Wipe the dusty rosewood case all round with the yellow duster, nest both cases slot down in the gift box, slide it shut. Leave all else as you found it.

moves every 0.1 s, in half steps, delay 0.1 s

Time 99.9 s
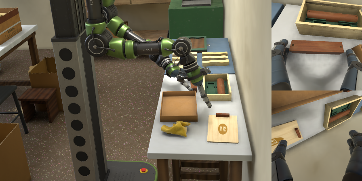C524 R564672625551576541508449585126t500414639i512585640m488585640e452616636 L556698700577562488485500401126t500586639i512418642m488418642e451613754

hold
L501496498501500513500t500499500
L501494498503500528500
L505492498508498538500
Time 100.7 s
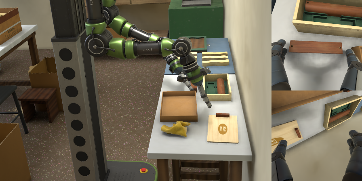C524 R564672625551576541508449585126t500414639i512585640m488585640e452616636 L556697699557581492485500401126t500585640i512417641m488416641e456614751

L504498502507498544500
L504498502508498543500
L504500500508498543500
L504500500510500543500
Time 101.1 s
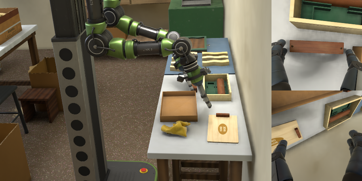C524 R564672625551576541508449585126t500414639i512585640m488585640e452616636 L557697700535594496486501401126t500585640i512417641m488416641e465615747

L504500500509500545500
L504500500507500544500
L504498500506498542500
L503498499505498528500
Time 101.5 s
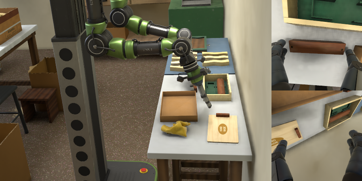C524 R564672625551576541508449585126t500414639i512585640m488585640e452616636 L557698699510599500486501401126t500585640i512417641m488416641e477615742

hold
L498498499502500505500
hold
hold
